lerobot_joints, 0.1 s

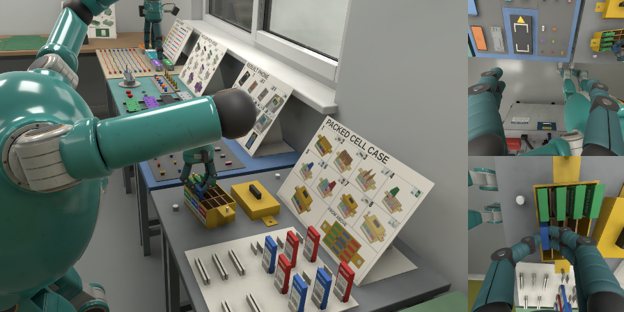R joints 119 39 -96 108 97 -69 83, 407 2 91, 1 0 -100, 99 15 1, 6, tips 0 -13 145, 12 9 147, -12 10 146. L joints 141 98 -83 104 -58 115 -48, 370 356 405, 0 -1 -100, 0 -100 1, 126, tips 0 75 145, 12 -74 147, -12 -74 147. Torso joints 433. Base. Camera 114 -907 696, 35 81 -46, 92 -38 5
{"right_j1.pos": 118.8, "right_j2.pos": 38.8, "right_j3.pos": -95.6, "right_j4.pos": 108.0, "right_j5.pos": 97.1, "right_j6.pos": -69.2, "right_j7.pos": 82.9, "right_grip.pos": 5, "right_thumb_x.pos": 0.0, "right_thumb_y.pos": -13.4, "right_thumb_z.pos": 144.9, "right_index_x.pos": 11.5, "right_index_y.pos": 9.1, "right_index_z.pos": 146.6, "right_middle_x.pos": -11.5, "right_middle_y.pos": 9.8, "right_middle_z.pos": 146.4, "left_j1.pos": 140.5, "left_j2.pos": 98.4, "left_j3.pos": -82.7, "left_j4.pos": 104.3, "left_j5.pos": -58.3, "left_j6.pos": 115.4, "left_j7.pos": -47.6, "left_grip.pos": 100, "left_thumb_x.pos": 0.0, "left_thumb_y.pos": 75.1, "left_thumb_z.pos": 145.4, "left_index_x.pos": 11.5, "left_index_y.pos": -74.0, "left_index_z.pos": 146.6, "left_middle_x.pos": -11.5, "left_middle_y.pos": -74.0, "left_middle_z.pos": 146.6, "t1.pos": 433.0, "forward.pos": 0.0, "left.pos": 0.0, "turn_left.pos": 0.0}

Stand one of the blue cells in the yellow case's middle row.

{"right_j1.pos": 118.8, "right_j2.pos": 38.8, "right_j3.pos": -95.6, "right_j4.pos": 108.0, "right_j5.pos": 97.1, "right_j6.pos": -69.2, "right_j7.pos": 82.9, "right_grip.pos": 0, "right_thumb_x.pos": 0.0, "right_thumb_y.pos": -7.4, "right_thumb_z.pos": 142.9, "right_index_x.pos": 11.5, "right_index_y.pos": 3.1, "right_index_z.pos": 144.6, "right_middle_x.pos": -11.5, "right_middle_y.pos": 4.3, "right_middle_z.pos": 144.4, "left_j1.pos": 140.5, "left_j2.pos": 98.4, "left_j3.pos": -82.7, "left_j4.pos": 104.3, "left_j5.pos": -58.3, "left_j6.pos": 115.4, "left_j7.pos": -47.6, "left_grip.pos": 100, "left_thumb_x.pos": 0.0, "left_thumb_y.pos": 75.1, "left_thumb_z.pos": 145.4, "left_index_x.pos": 11.5, "left_index_y.pos": -74.0, "left_index_z.pos": 146.6, "left_middle_x.pos": -11.5, "left_middle_y.pos": -74.0, "left_middle_z.pos": 146.6, "t1.pos": 433.0, "forward.pos": 0.0, "left.pos": 0.0, "turn_left.pos": 0.0}
